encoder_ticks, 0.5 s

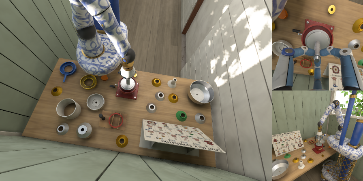R joints -38 19 22 133 -14 31 -2, 230 279 190, -1 -1 -100, 28 96 -1, 14, tips 0 -16 131, 13 7 131, -12 7 130. Torso joints 574. Base. Camera 622 351 942, -39 0 -92, -16 99 6
1613,2262,2303,3556,1894,2403,2021,14,0,-16,131,13,7,131,-12,7,130,574,0,0,2048

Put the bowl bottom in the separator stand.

1602,2280,2292,3558,1877,2382,2036,14,0,-18,130,13,8,131,-13,7,130,573,0,0,2048
